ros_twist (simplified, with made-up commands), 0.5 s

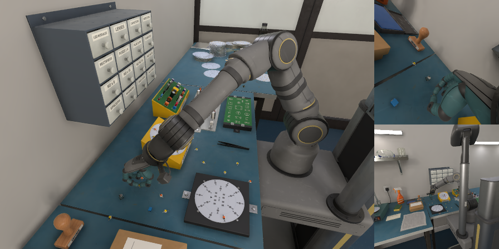R 504 260 26, 0 0 -100, 100 5 0, 0, tips 15 28 91, 16 44 92, 5 37 59. Base. Camera 300 583 488, 18 -80 -58, -97 -22 1

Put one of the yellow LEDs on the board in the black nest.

twist: {linear: {x: -0.172, y: 0.031, z: 0.014}, angular: {x: 0.01, y: -0.01, z: -0.65}}
gripper: {position: 0.001}
thumb: {thumb_x: 0.000, thumb_y: 0.000, thumb_z: 0.000}
index: {index_x: 0.000, index_y: 0.000, index_z: 0.000}
middle: {middle_x: 0.000, middle_y: 0.000, middle_z: 0.000}
cmd_vel: {linear: {x: 0.000, y: 0.000}, angular: {z: 0.000}}
